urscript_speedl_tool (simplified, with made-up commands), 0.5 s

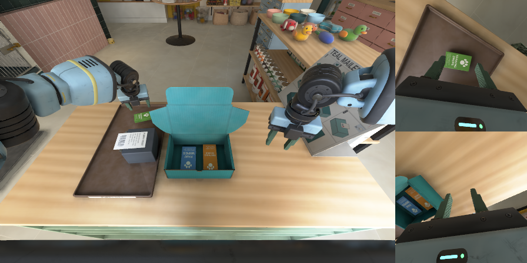R 255 386 271, 0 100 0, 94 0 -33, 44. L -271 456 534, -11 94 33, 96 1 29, 71. Base. Head 0 50. Camera 539, 0 77 64, 100 0 0

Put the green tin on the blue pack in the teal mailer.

right: speedl(in_tool([0.000, 0.000, 0.000, 0.00, 0.00, 0.00]), a=5)
right: rq_move(152)
left: speedl(in_tool([-0.020, -0.007, 0.047, 0.01, 0.00, -0.03]), a=5)
left: rq_move(29)
set_base([0.000, 0.000, 0.000])
set_head([0.00, 0.00])
